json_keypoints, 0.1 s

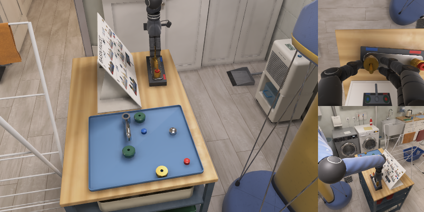R 495 -677 79, 0 0 -100, 24 97 0, 45, tips 0 -35 177, 15 33 178, -15 33 178. Camera 881 475 837, -24 -68 -69, -94 34 0
{"arm": {"points": [495.4, -676.7, 199.0, 487.6, -708.3, 79.0, 503.0, -645.3, 79.0], "thumb": [0.0, -34.5, 176.9], "index": [15.2, 32.6, 177.9], "middle": [-15.2, 32.9, 177.7]}}

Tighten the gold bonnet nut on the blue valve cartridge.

{"arm": {"points": [495.2, -676.3, 198.3, 500.3, -708.3, 78.3, 489.8, -644.4, 78.3], "thumb": [0.0, -35.3, 176.8], "index": [15.2, 32.0, 177.9], "middle": [-15.2, 32.4, 177.7]}}
